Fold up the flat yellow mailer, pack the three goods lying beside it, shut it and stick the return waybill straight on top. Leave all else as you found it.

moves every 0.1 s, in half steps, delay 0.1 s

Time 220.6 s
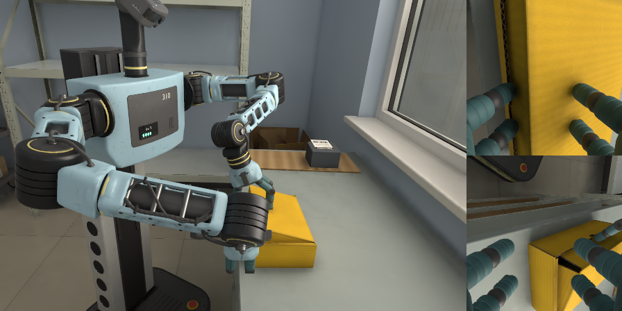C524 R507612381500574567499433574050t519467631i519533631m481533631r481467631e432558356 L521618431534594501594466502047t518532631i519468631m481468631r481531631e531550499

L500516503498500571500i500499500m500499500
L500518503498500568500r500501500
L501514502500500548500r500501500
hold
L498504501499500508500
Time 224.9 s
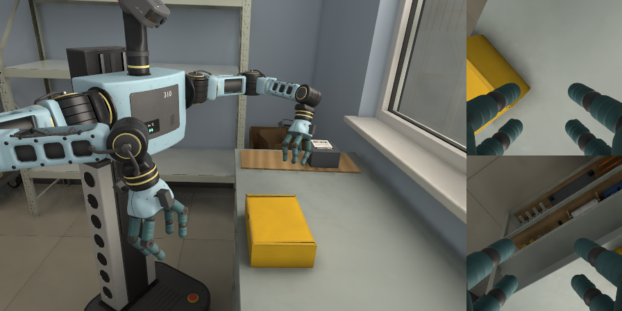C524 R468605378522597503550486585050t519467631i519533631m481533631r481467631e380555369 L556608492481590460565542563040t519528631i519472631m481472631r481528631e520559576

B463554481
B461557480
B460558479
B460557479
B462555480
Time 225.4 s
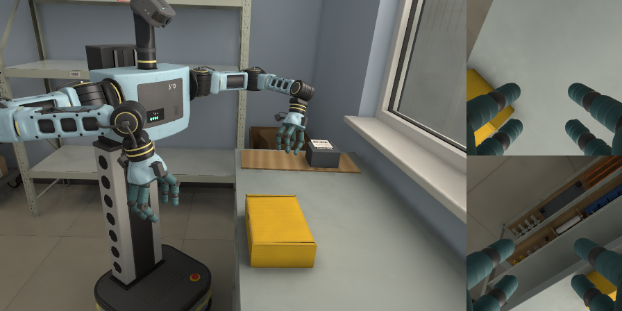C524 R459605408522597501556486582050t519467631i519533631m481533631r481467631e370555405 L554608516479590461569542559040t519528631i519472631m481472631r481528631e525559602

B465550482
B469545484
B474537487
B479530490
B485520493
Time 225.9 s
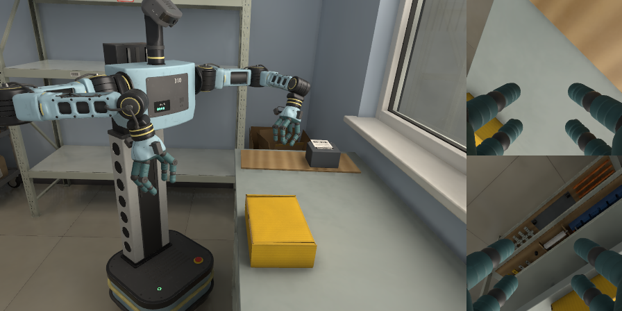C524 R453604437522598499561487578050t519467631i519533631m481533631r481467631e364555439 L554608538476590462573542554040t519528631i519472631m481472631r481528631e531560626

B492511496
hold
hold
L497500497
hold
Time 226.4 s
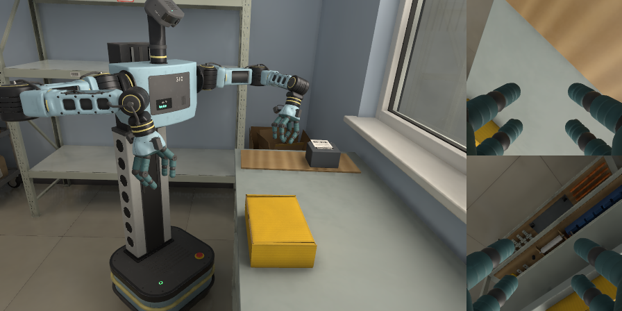C524 R451605443522597499562486577050t519467631i519533631m481533631r481467631e363555446 L554608543476590463573542553040t519528631i519472631m481472631r481528631e532560631

hold
hold
hold
hold
L534500536495482507500
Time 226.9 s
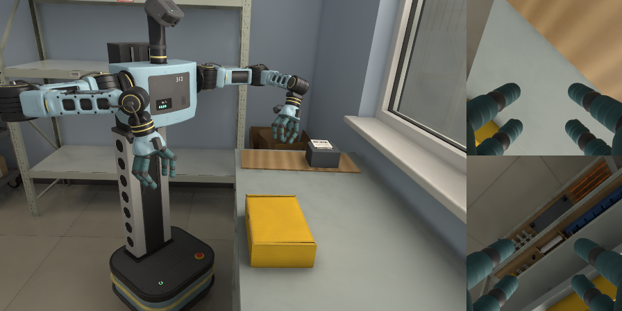C524 R451605443522597499562486577050t519467631i519533631m481533631r481467631e363555446 L554608543476590463573542553040t519528631i519472631m481472631r481528631e532560631

L572502573489464512500
L602502605485448516500
L611504612485444519500
L611504612485442519500
L612504610486444517500
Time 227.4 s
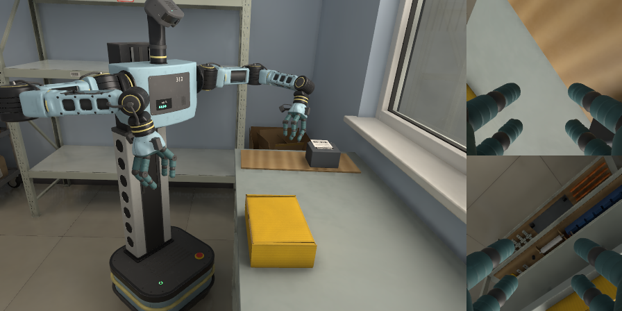C524 R451605443522597499562486577050t519467631i519533631m481533631r481467631e363555446 L568608557479585451555552566040t519528631i519472631m481472631r481528631e527559639

L612504610486442517500
L612502610486442517500
L610504611486442517500
L604504603486446515500
L573502574491462511500
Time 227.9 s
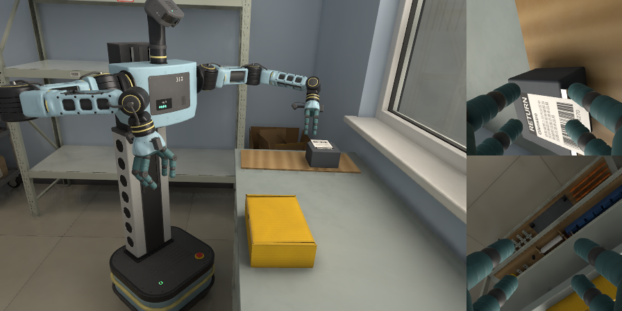C524 R451605443522597499562486577050t519467631i519533631m481533631r481467631e363555446 L592609579491576436517565574040t519528631i519472631m481472631r481528631e525560640

hold
L509500511498492501500
hold
L499498498
hold
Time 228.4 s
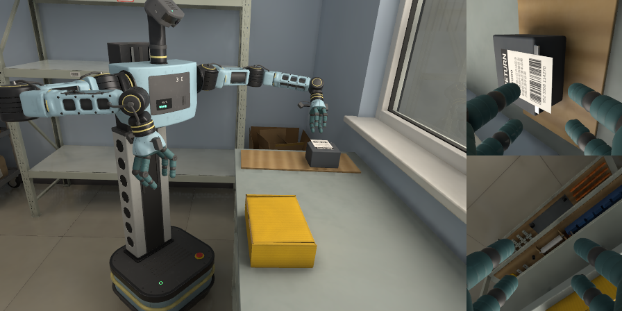C524 R451605443522597499562486577050t519467631i519533631m481533631r481467631e363555446 L602609589499573432501568573040t519528631i519472631m481472631r481528631e527561638

hold
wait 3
L496498498
hold
hold
hold
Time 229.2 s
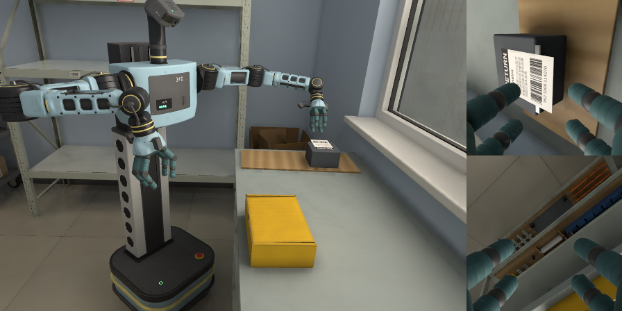C524 R451605443522597499562486577050t519467631i519533631m481533631r481467631e363555446 L602609588499573432501568573040t519528631i519472631m481472631r481528631e527561638

L498512486
L498528473497500500500
L497540460
L498540462496500501500
L497534466497500500500
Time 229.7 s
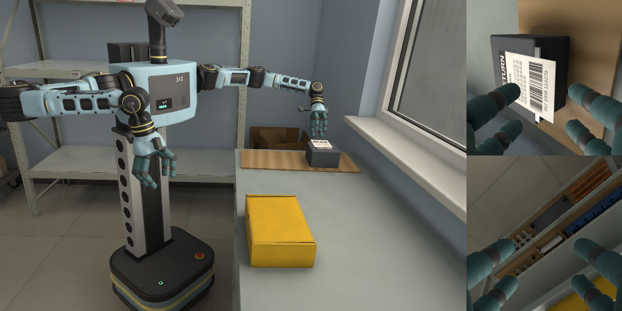C524 R451605443522597499562486577050t519467631i519533631m481533631r481467631e363555446 L602614584499572431501569572040t519528631i519472631m481472631r481528631e528562637

L498526473497500500500
L497522479e503500492
L497518481497500500500
L497512487
hold
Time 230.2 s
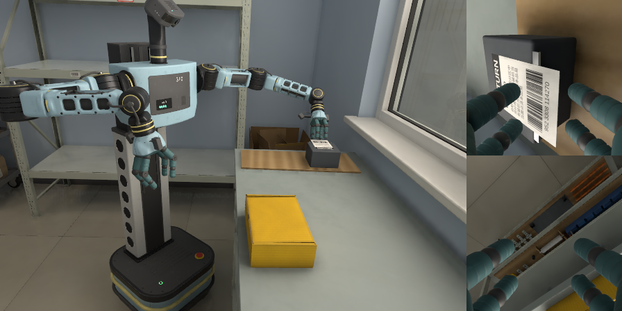C524 R451605443522597499562486577050t519467631i519533631m481533631r481467631e363555446 L602620578498571429501571571040t519528631i519472631m481472631r481528631e530564634

hold
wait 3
Lt500494500i500504501m500505500r500495500
hold
Lt500494500i500504500r500495500
Lt500494500i500505500m500505500r500495500
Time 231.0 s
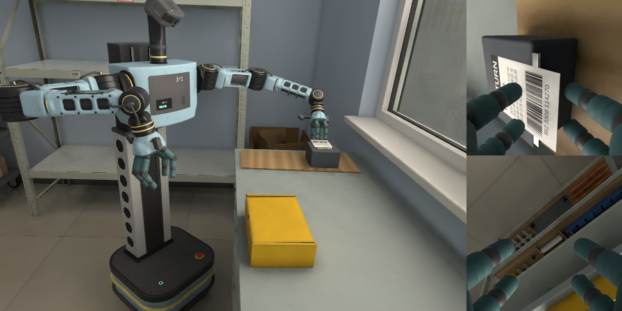C524 R451605443522597499562486577050t519467631i519533631m481533631r481467631e363555446 L602620578498571429501571571033t519524631i519474631m481475631r481525631e530564634

Lt500494500i500506500m500505500r500495500
Lt500494500r500495500
Lt500494500i500505500m500504500r500495500
Lt500494500i500505500m500504500r500495500
Lt500494500i500505500m500504500r500495500
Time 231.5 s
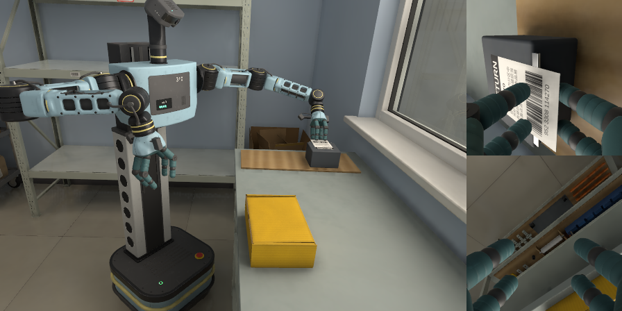C524 R451605443522597499562486577050t519467631i519533631m481533631r481467631e363555446 L602620578498571429501571571018t519515631i519481631m481481631r481518631e530564634

Lt500494500i500505500m500504500r500495500
Lt500494500i500505500m500504500r500495500
Lt500495500i500505500m500504500r500495500
Li500505500m500504500r500495500
Lt500499499i500500499m500504500r500495500
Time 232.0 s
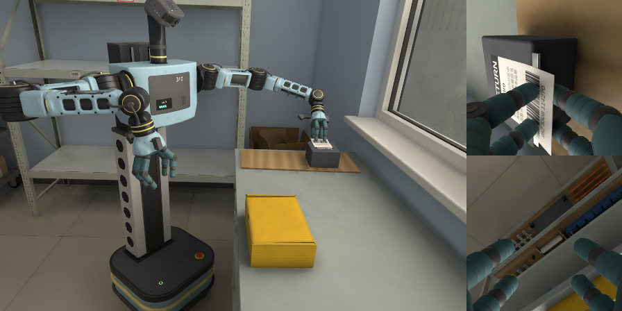C524 R451605443522597499562486577050t519467631i519533631m481533631r481467631e363555446 L602620578498571429501571571003t519506632i519487631m481487631r481511631e530564634

Lt500499499i500500499m500499500r500495500
Lt500496498i500505498m500503499r500498499
Lt500493498i500511497m500508497r500495497
Lt500492497i500513496m500511496r500493496
Lm500510496
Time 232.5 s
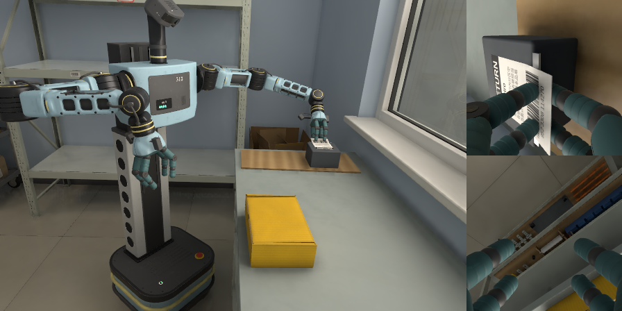C524 R451605443522597499562486577050t519467631i519533631m481533631r481467631e363555446 L602620578498571429501571571000t519505631i519488631m481488631r481505630e530564634

Li500512495
hold
L498502501
hold
hold
hold
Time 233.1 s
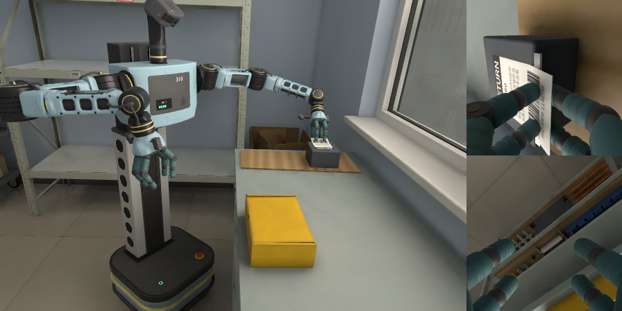C524 R451605443522597499562486577050t519467631i519533631m481533631r481467631e363555446 L602620578498570429501571570000t519504631i519489631m481489631r481505630e530564634

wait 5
L498488501
L499474498
L499464498
L499458498
L499458496r500497498
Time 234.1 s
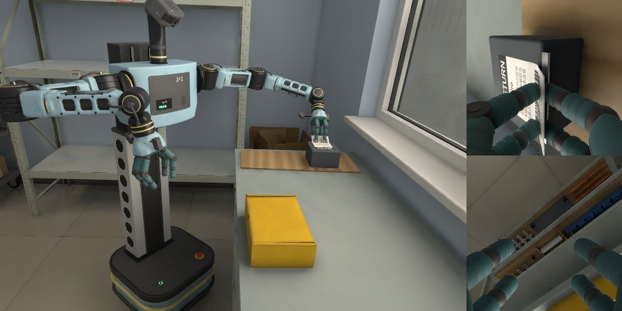C524 R452605443522598499562486577050t519467631i519533631m481533631r481467631e363555446 L602617577498571429501571571000t519503631i519490631m481490630r481504629e530563634

L498458489
L497460484
L497462481
L496464480i500511495m500506497
L497464479
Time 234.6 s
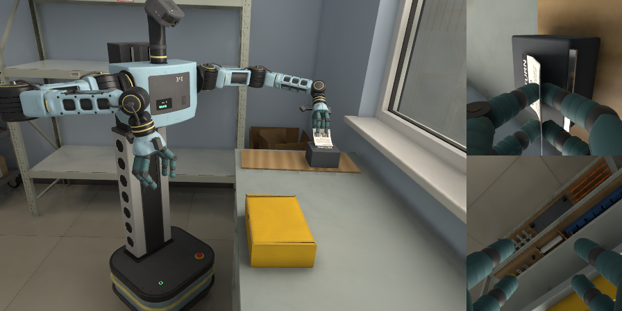C524 R452605443522597499562486577050t519467631i519533631m481533631r481467631e363555446 L602609575498571429501571571000t519502630i519490631m481491630r481504629e529561635

L497466476
L497466476
L497464476
L497460479
L497450484
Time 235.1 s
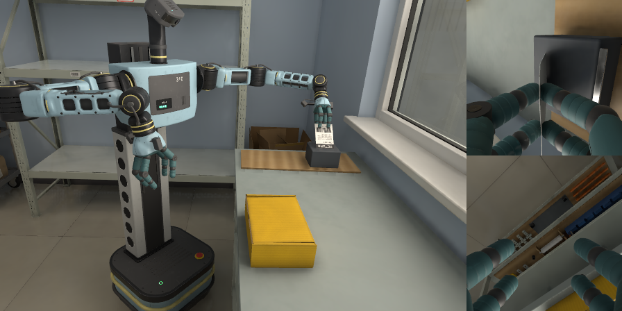C524 R451605443522597499562486577050t519467631i519533631m481533631r481467631e363555446 L602602570498571429501571571000t519502630i519490631m481491630r481504629e530560634

L498442489
L498454494
hold
hold
hold
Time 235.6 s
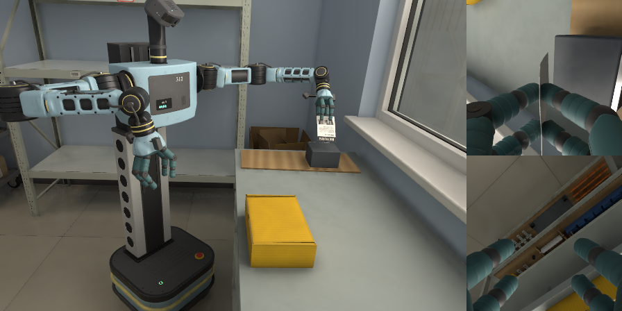C524 R451605443522597499562486577050t519467631i519533631m481533631r481467631e363555446 L602593568498571429501571571000t519502630i519490631m481491630r481504629e531559633

hold
R502500496500498500500 L467498465500502500500m500505498r500497499
R505500490 L437500428499504498500
R508500485503496500500 L411500398499506498500
R508500482503496500500 L403502389499508498500
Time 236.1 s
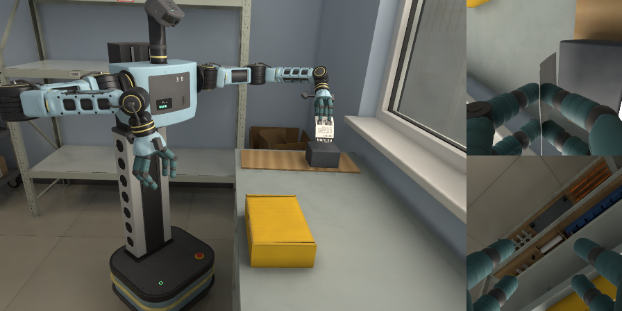C524 R452605442522598499562487578050t519467631i519533631m481533631r481467631e363555446 L598593563498571429502571571000t519502630i519490631m481491630r481504629e530559635

R508502482503494500500 L403502389498508501500
R508502482 L403502389498510501500e509498489
R508502485501496502500 L403502389498510501500e515496481
R510500484501496502500 L401502387497510500500i500512494e519498476
R508500485503496500500 L401502387497508500500e521500466
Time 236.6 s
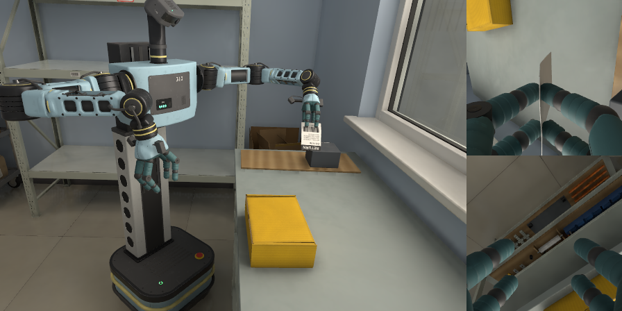C524 R454605439521598502559485579050t519467631i519533631m481533631r481467631e366554445 L578593540494570429506571570000t519502630i519490631m481491630r481504629e529559635

R510500484502494499500 L401502387498508501500e526502456
R510500484502496499500 L403502389498508501500e529500448
R510502484501496502500 L403502389498508501500e530500440
R508500485501496502500 L404502390497508500500e530500431
R509500486501496502500 L408502395497508500500e529498427
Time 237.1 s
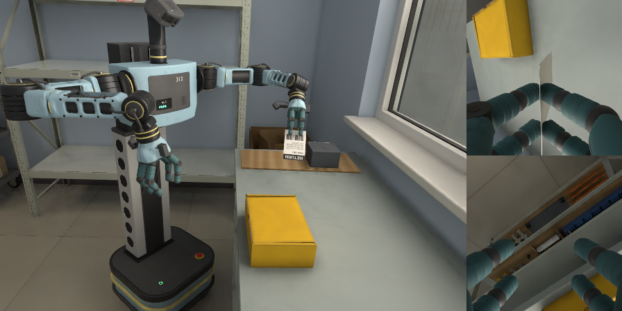C524 R456605435521598504557484581050t519467631i519533631m481533631r481467631e369553443 L559594516490570429510572569000t519502630i519491631m481491630r481504629e535559626

R505500490 L434500425
R502500496500498500500 L463500461
hold
hold
hold
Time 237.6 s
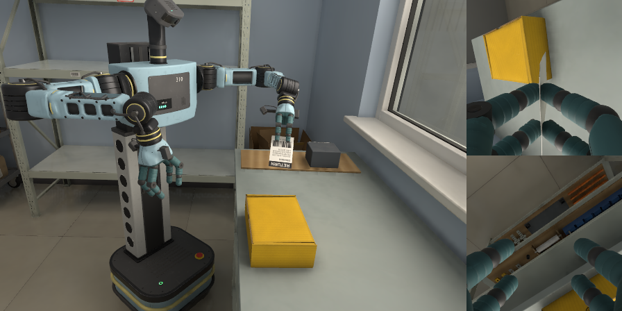C524 R458606433520598506555484582050t519467631i519533631m481533631r481467631e371552443 L546595501487569429512572568000t519502630i519491631m481491630r481504629e538558616

hold
hold
hold
R500498500 L500500503
hold
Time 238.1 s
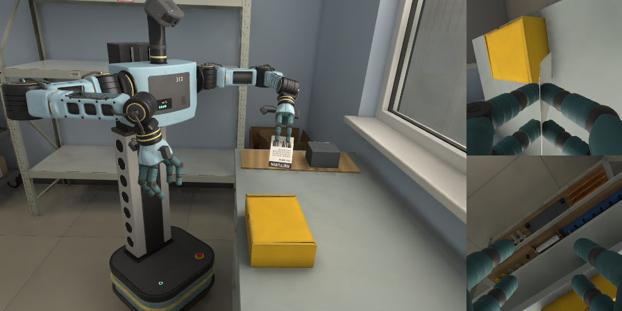C524 R458606433520598506555484582050t519467631i519533631m481533631r481467631e371552443 L546595502487569429512572568000t519502630i519491631m481491630r481504629e538558616

hold
hold
B501499501
B504495509
B510486525
B518476543
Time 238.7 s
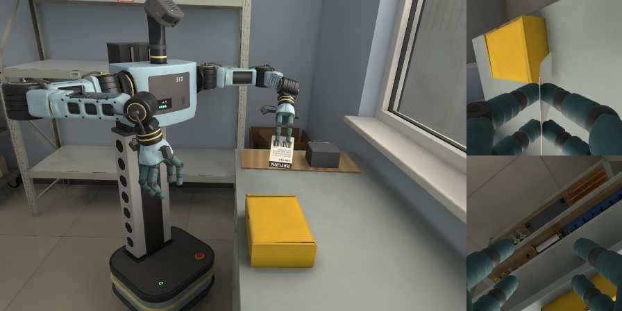C524 R459605433520598505554484583050t519467631i519533631m481533631r481467631e372552441 L547595502488569429512572568000t519502630i519491631m481491630r481504629e538558616

L499500496 B526467557
B531462566
B532461570
B531462568
B527466561
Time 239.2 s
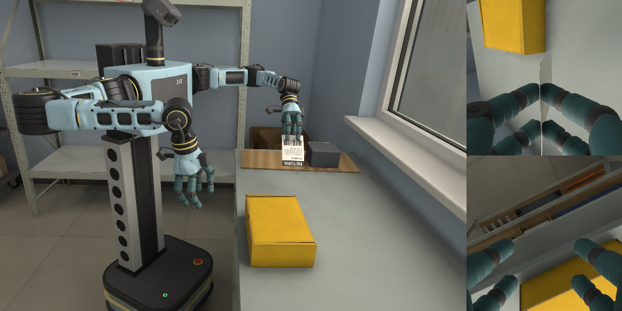C524 R484606421519598510537484592050t519467631i519533631m481533631r481467631e398552413 L557595507502569428498572569000t519502630i519491631m481491630r481504629e525558618

B522473549
B514482532
Lt500494497m500504499 B506492514
hold
hold
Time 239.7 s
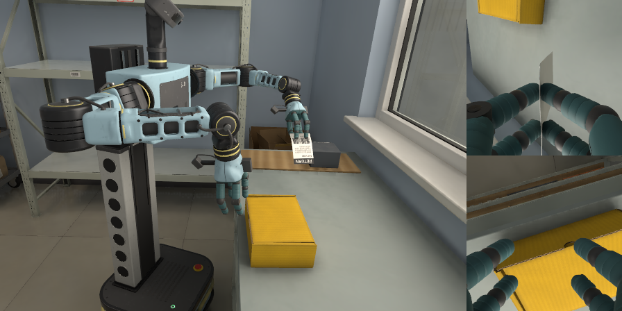C524 R505606417517598512523484596050t519467631i519533631m481533631r481467631e420552396 L564595512513569429487572568000t519502630i519491631m481491630r481504629e516558618

hold
hold
hold
hold
hold
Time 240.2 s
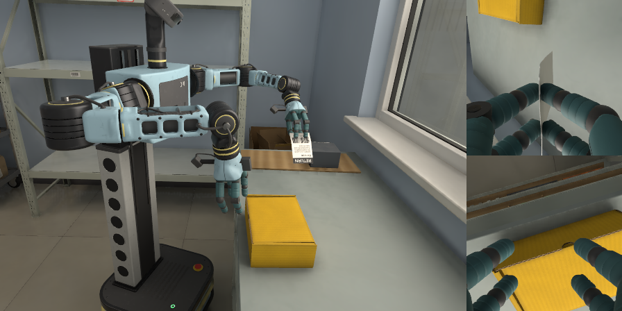C524 R505606417517598512523484596050t519467631i519533631m481533631r481467631e420552396 L564595513513569429488572568000t519502630i519490631m481491630r481505629e516558617

hold
hold
hold
R514500488501496502500t500506500i500494500m500494500r500506500 L483500456500502500500
R528502478503492503500t500512500i500488500m500488500r500512500 L466502410500506500500
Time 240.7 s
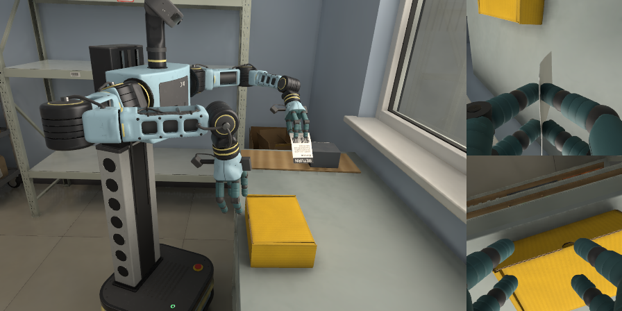C524 R505606417517598512523484596050t519467631i519533631m481533631r481467631e420552396 L563595513513569429488572568000t519502630i519490631m481491630r481505629e516558618

R543504468505488503500t500512500i500488500m500488500r500512500 L453502374499508498500
R548506464505486503500t500512500i500487500m500488500r500512500 L450502361497508500500e552494407
R548506464505486503500t500511500i500487500m500488500r500512500 L448502362497508500500e545492397
R546502465505486503500t500502500i500495499m500496499r500505499 L447500363497508500500e540492391
R545502466504486505500t500508497i500486495m500486495r500514495 L445502364499508498500e534494380
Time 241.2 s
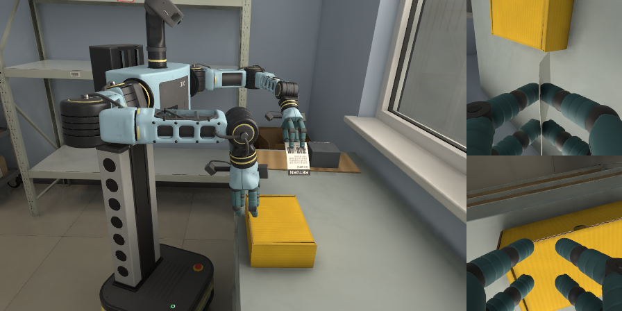C524 R514607411512598517515481597014t519485631i519516632m481516631r481484631e429551397 L555595487509569428491573568000t519502630i519490631m481491630r481505629e525558602

R546502465504486505500t500502499i500496498m500497499r500503499 L447502363497508500500e524494381
R546504465504486505500t500509497i500487495m500488496r500512496 L447502363497508500500
R546504465505488503500t500500501i500502502m500502502r500498502e568502520 L448502362497506500500
R546504465505488503500t500502500i500496499m500496499r500505499e572500525 L447500363497506500500
R548502466503488503500t500496502i500505503m500505502r500496502e577500531 L447500363496508498500
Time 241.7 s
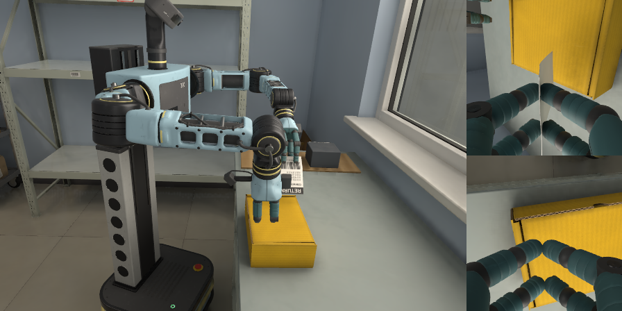C524 R524608403507597523506477597000t519490629i519507629m481508629r481492629e442551400 L544596458505568427495573568000t519502630i519490631m481491630r481505629e530556577

R546504468503486503500t500504499i500493498m500493498r500507498e583508537 L448502365496508498500
R545502469503488503500t500497501i500504502m500504502r500497502e583510544 L452502372497508500500
R530502479503490503500t500504499i500495498m500495498r500505498 L464500410
Rt500498502i500506502m500504502r500495502 L479500455499502498500
Rt500499501 L492498488
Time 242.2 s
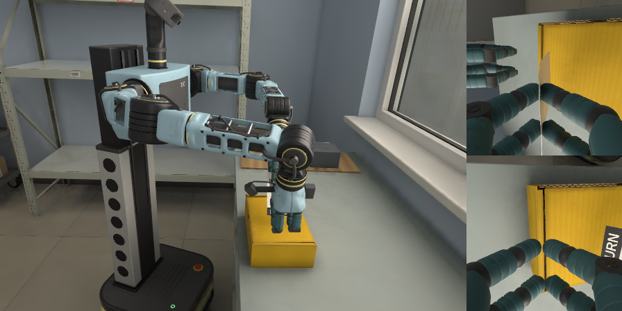C524 R532609396502596527498473596000t519491630i519506629m481508629r481493629e458552407 L535597432501568426498574568000t519502630i519490631m481491630r481505629e525557550

hold
Rt500499500
Rr500499500
hold
hold
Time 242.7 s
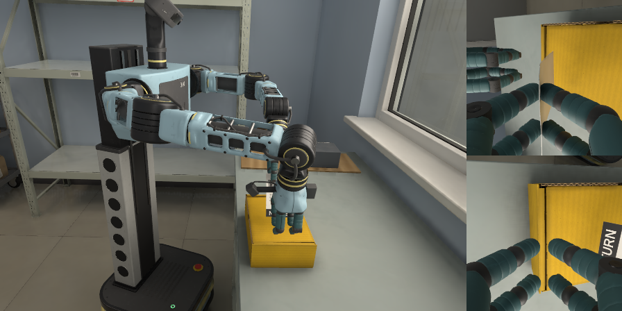C524 R532609396502596526497474596006t519489631i519511631m481511631r481489631e459552408 L534597431501567426499574567000t519502630i519490631m481491630r481505629e524557548

R497498505
hold
hold
hold
R499498508503500500500 L498510504
R498500513506500500500 L495524507500498500500
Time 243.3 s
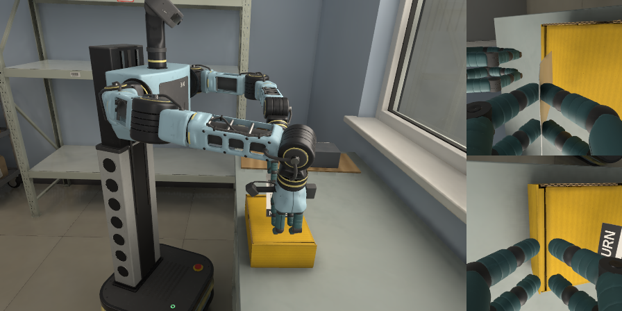C524 R532609396502596526497474596006t519489631i519511631m481511631r481489631e459552408 L534597431501567426499574567000t519502630i519490631m481491630r481505629e524558548

R498502515507500499500 L495536510
R496504517508500501500 L496540511
R497504518508500501500 L498538513
R497504518508500501500 L499538517
R497504518508500501500 L499536520
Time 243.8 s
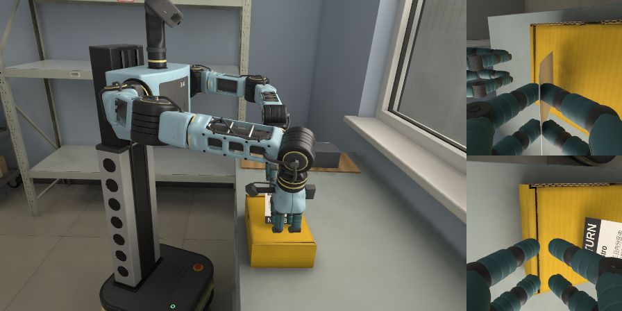C524 R532609399501595531497469595006t519489631i519511631m481511631r481489631e459553408 L534603432502567426498574567000t519502630i519490631m481491630r481505629e524560549

R496502517510498499500 L499534520
R496502517510498499500 L497534521
R496502517508498501500 L497534521
R496504517508500501500 L498534523
R497504521508500501500 L497532521
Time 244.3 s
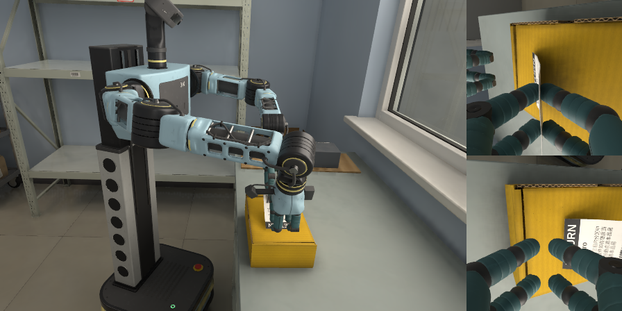C524 R532610402501593537497463593006t519489631i519511631m481511631r481489631e459554408 L534611436502567426498574567000t519502630i519490631m481491630r481505629e525564553

R497508540 L498522515
R496514559 L498510510
R496518575
R495520579
R495522571
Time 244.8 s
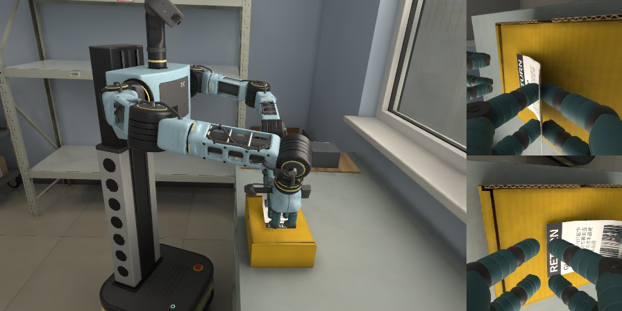C524 R532613410501591540497460591006t519489631i519511631m481511631r481489631e457556406 L534616438502567426498574567000t519502630i519490631m481491630r481505629e526566555

R495526555e499504498
R498528537
R497528521
R498528513
R497526508
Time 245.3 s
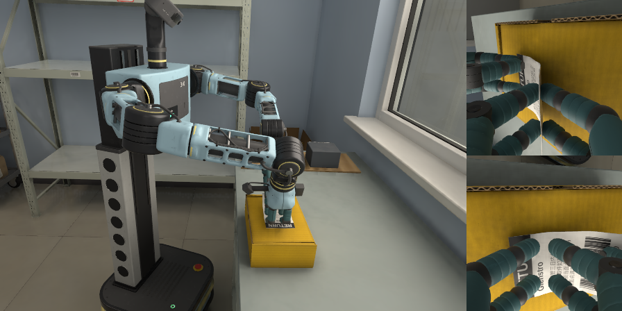C524 R531619421501591541497459591006t519489631i519511631m481511631r481489631e455557405 L534616438502567426498574567000t519502630i519490631m481491630r481505629e526566555

R498518507 L498496501513500499500
L499494498527500500500
Rt500497502r500496502 L499490496538500501500
Rt500495502 L497490497538500501500
Rt500494503r500494503 L499492498528500502500m500505498
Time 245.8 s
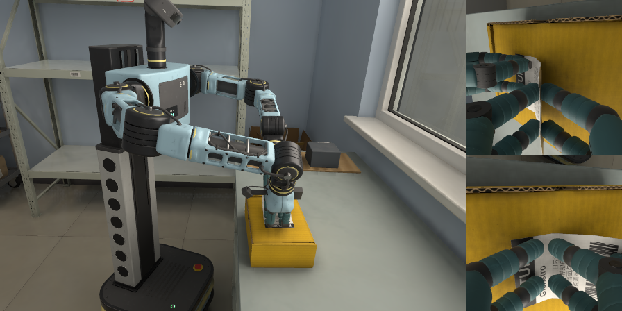C524 R531621421501591541497460591003t519492629i519511631m481511631r481492629e455558405 L534615438502575434498566575000t519503630i519491631m481491631r481504629e524563550

Rt500493503r500493503
Rt500492503r500492504
Rt500491504r500491504
Rr500490504
Rt500491504r500490504
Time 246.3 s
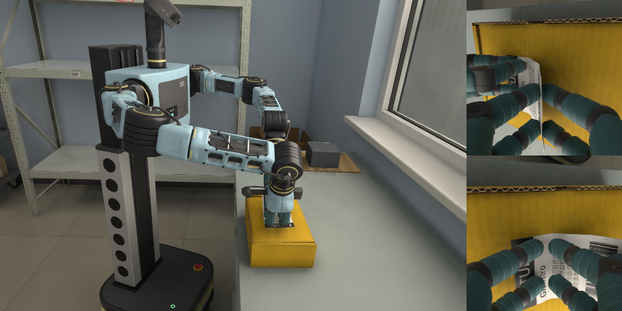C524 R531621421501591541497459591003t519492630i519511631m481511631r481492630e455558405 L534615438502583444498556583000t519503630i519491631m481491631r481504629e522561544

Rt500490504r500489504 Lt500502500i500501500m500499500r500502500
Rr500489504 Li500499500m500499500r500503501
Rt500489503r500488504 Lt500502500i500500499m500501500r500503501
Lt500502499i500501500m500501500r500504501
Rt499489503r500488504 Lt500502499i500501500r500504501
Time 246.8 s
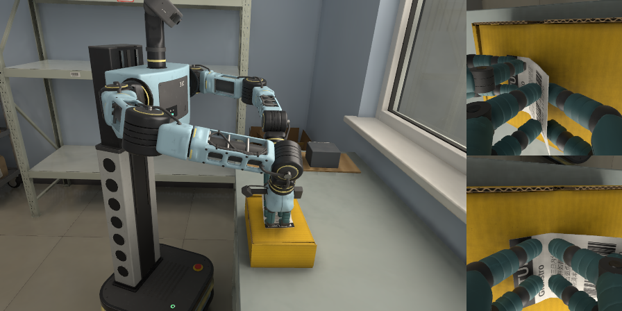C524 R531620422501591541497459591004t519491631i519511631m481511631r481491630e456558405 L534615438502583444498556583000t519505631i519490631m481490631r481506630e522561544

Rr500487504 Lt500502499r500504501
Rt499489504 Lt500503499r500504501
Rt500488504 Lt500504500r500504501
Rr500486504
hold
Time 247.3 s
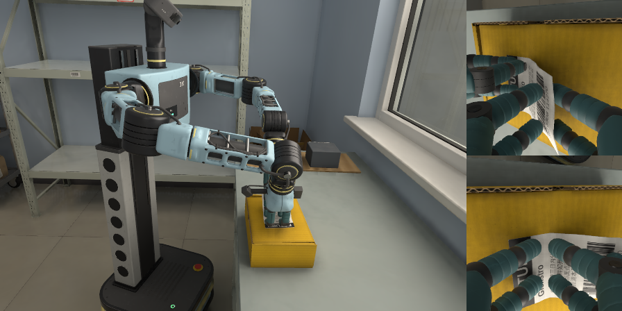C524 R531620422501591541497459591005t519490631i519511631m481511631r481490631e455558405 L534615438502583444498556583003t519510630i519491631m481491631r481512631e522561544

Rr500486504
Rt499488503 Lt500507502r500503500
Rt499487503r500485504 Lr500502500
Lt500507502r500502500
Rr500485504 Lt501507502r500502500
